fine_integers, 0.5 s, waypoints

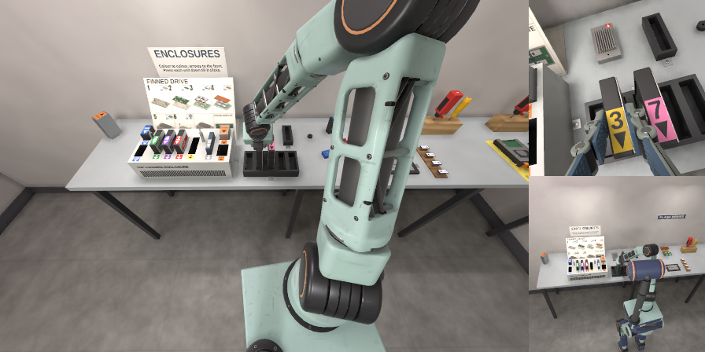R 564 56 152, 55 -8 -83, -15 -99 0, 25. Base. Head -9 53. Camera -6 124 689, 60 -9 -79, -15 -99 0
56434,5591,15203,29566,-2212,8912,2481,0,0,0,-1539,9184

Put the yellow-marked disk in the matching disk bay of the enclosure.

56718,6902,25659,29566,-2211,8906,0,5,20,0,-1536,9184
